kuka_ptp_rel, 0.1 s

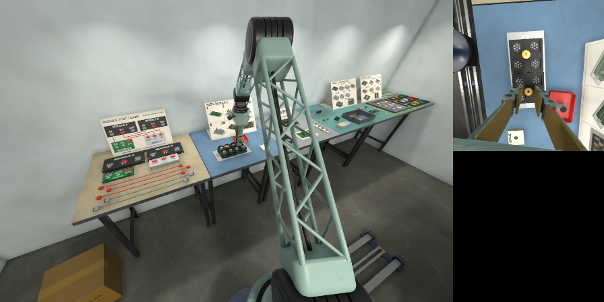R joints 19 51 81 0 48 -98, 889 -298 934, 0 0 -100, 98 -19 0, 29. Torso joints 152. Camera 59 174 1594, 72 -32 -62, -41 -91 0

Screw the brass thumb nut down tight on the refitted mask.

PTP_REL {A1 -0.01, A2 0.00, A3 0.00, A4 -0.03, A5 -0.01, A6 -8.64}
